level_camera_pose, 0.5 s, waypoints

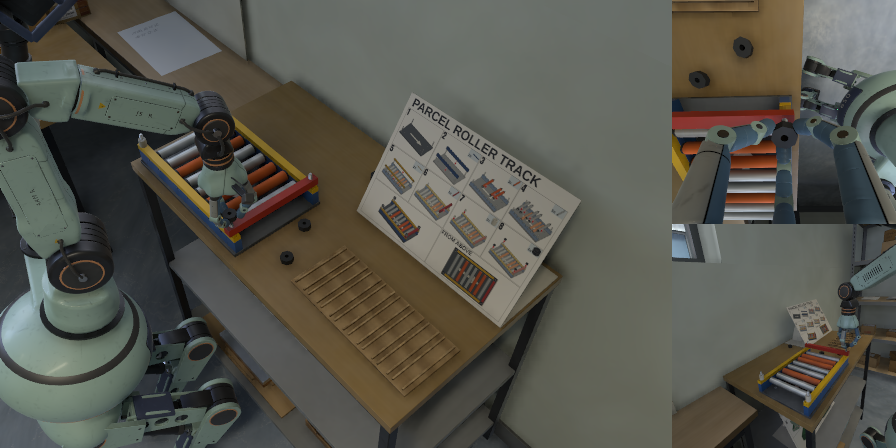R -220 992 909, 1 100 0, -99 1 -17, 24, tips 0 -20 146, 17 10 146, -17 10 145. Base. Camera 1108, 0 75 66, 100 0 0
R445748477501600500401501483024t500500500i500500500m500500500 B500500500

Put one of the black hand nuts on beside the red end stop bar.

R445750477501600500401501483009t500507497i490494495m509495496
